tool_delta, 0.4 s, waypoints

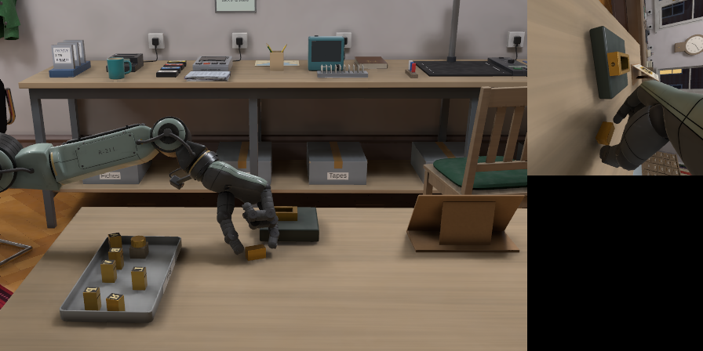R -21 520 1082, 22 74 -63, 95 0 33, 29, tips 19 23 149, 19 90 150, 8 52 89, -13 48 80. Base. Camera 550, 0 33 94, 100 1 0

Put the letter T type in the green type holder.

R508500509500500500501t500500500i501499500m500500500r500500500 B500500500
